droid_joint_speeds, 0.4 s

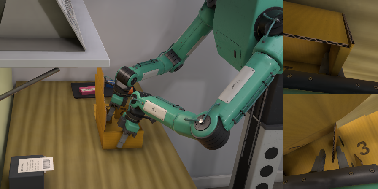R joints 20 25 -43 97 19 -81 59, 564 -173 46, 32 -2 -95, -26 -96 -8, 28. L joints 42 18 -80 89 24 -76 74, 548 19 25, 36 0 -93, 0 100 0, 9. Torso joints 868. Base. Camera 822 1290 862, -24 -87 -42, -97 22 9

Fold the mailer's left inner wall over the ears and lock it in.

[0.11, 0.00, -0.01, -0.14, 0.43, 0.33, -0.53, 0.62, 0.00, 0.00, 0.00, 0.00, 0.00, 0.00, 0.00, 0.94, 0.000, 0.000, 0.000, 0.000]
